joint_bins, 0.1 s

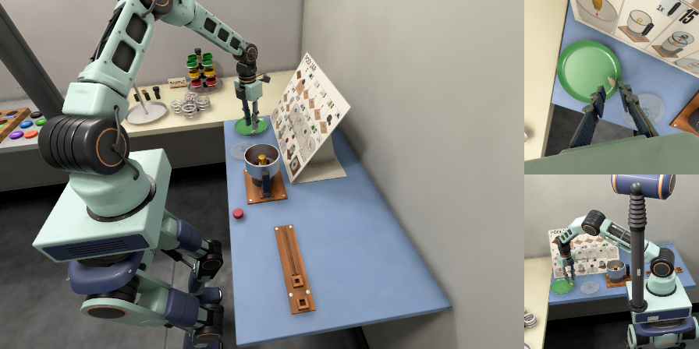R joints -71 56 -26 80 28 50 -1, 369 481 861, 0 0 -100, 62 -79 0, 30. Torso joints 387. Base. Camera 320 -415 1435, 6 71 -70, 99 -14 -5

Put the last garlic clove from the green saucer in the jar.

129 130 129 128 128 126 127 55 128 128 128 128
